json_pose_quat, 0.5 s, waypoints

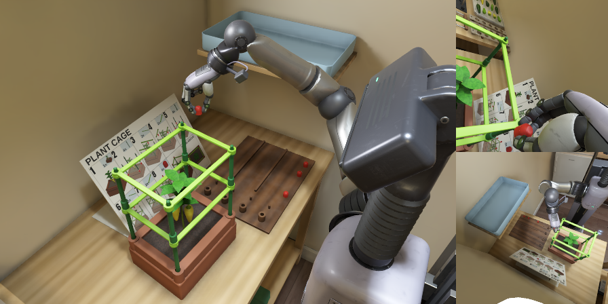R 519 -190 1182, -1 1 -100, 81 58 0, 11, tips 13 28 105, 20 52 105, 5 51 105, -9 37 47. Base. Camera 87 392 1657, 39 -65 -65, -85 -52 1
{"arm": {"position": [0.519, -0.190, 1.182], "rotation": [0.004, -0.458, -0.889, -0.001], "gripper": 0.011, "thumb": [0.013, 0.028, 0.105], "index": [0.020, 0.052, 0.105], "middle": [0.005, 0.051, 0.105], "ring": [-0.009, 0.037, 0.047]}, "base": [0.000, 0.000, 0.000]}

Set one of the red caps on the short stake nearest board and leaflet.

{"arm": {"position": [0.564, -0.175, 1.167], "rotation": [-0.001, -0.470, -0.883, -0.003], "gripper": 0.000, "thumb": [0.014, 0.037, 0.102], "index": [0.019, 0.048, 0.104], "middle": [0.005, 0.048, 0.104], "ring": [-0.009, 0.036, 0.047]}}
